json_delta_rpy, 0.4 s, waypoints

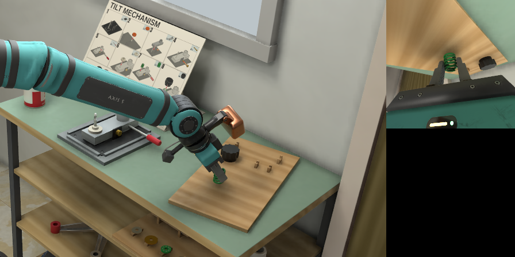R 565 -320 52, 47 -30 -83, 53 85 0, 29. Camera -688 -955 962, 75 44 -49, 55 -83 10

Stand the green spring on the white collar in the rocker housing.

{"arm": {"position": {"x": -16.6, "y": 141.1, "z": 41.1}, "rotation": {"roll": 0.7, "pitch": 1.5, "yaw": 14.7}, "grip": 0.22}}
